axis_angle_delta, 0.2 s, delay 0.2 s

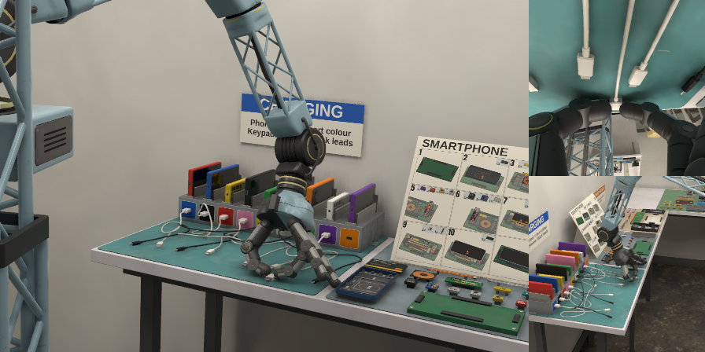R 464 -419 8, -48 12 -87, -39 -92 9, 9, tips 0 -19 158, 30 123 158, 0 13 160, -30 122 159. Camera -938 -542 495, 97 10 -20, 12 -99 5

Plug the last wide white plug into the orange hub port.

position: 0.2 0.2 1.5; rotation: -0.66 0.75 -0.08 0.1; gripper: 0.0; thumb: 0.0 0.6 -0.2; index: 0.0 -1.2 0.9; middle: 0.0 -0.9 -0.4; ring: 0.0 -1.2 0.9
